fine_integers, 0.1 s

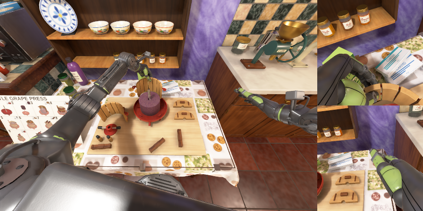R 460 -241 285, 7 67 -74, 99 -10 1, 28, tips 55 104 74, 26 141 100, 5 154 102, -18 145 97, -40 123 85. L 676 205 204, -1 -44 -90, -97 -20 11, 6, tips 15 -35 124, 24 -55 125, 7 -58 125, -10 -42 56, -22 -42 51. Base. Camera 98 16 674, 61 14 -78, 22 -98 0
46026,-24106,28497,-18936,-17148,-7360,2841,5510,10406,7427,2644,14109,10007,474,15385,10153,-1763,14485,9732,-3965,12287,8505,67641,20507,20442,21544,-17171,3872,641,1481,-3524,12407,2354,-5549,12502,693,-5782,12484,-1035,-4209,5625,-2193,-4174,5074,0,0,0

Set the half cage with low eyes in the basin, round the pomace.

46016,-24129,28494,-18944,-17158,-7355,2844,5511,10404,7429,2640,14361,9611,480,15384,10155,-1792,14393,9786,-3962,12276,8479,66041,20363,19546,21755,-16248,4010,0,2017,-5932,11401,2175,-4521,12083,582,-4703,11984,-1057,-4229,5616,-2124,-4094,5132,1,1,1
